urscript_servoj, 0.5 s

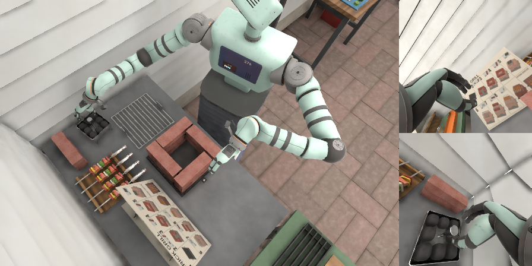R joints 26 44 5 77 47 -88 56, 537 -529 168, -1 0 -100, 81 -58 -1, 41, tips 13 13 104, 20 66 105, 5 66 105. L joints 73 65 -63 130 55 -87 106, 500 130 366, 41 -7 -91, -89 15 -42, 24, tips 13 -21 105, 20 -57 105, 5 -57 106. Torso joints 315. Base. Camera 805 186 1295, -39 -17 -91, -52 85 6
servoj([0.4622, 0.7687, 0.0821, 1.3391, 0.8286, -1.5293, 0.9848]) # right
rq_move(124) # right
set_thumb([0.013, 0.013, 0.104]) # right
set_index([0.020, 0.066, 0.105]) # right
set_middle([0.005, 0.066, 0.105]) # right
servoj([1.2715, 1.1301, -1.1009, 2.2710, 0.9564, -1.5188, 1.8452]) # left
rq_move(180) # left
set_thumb([0.013, -0.021, 0.105]) # left
set_index([0.020, -0.057, 0.105]) # left
set_middle([0.005, -0.057, 0.106]) # left
set_torso([0.315])
set_base([0.000, 0.000, 0.0000])

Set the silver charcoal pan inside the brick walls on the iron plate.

servoj([0.4431, 0.7352, 0.0509, 1.2963, 0.7622, -1.4259, 0.9706]) # right
rq_move(161) # right
set_thumb([0.013, 0.022, 0.104]) # right
set_index([0.020, 0.058, 0.105]) # right
set_middle([0.005, 0.058, 0.105]) # right
set_index([0.020, -0.057, 0.106]) # left
set_base([0.000, 0.000, -0.0005])
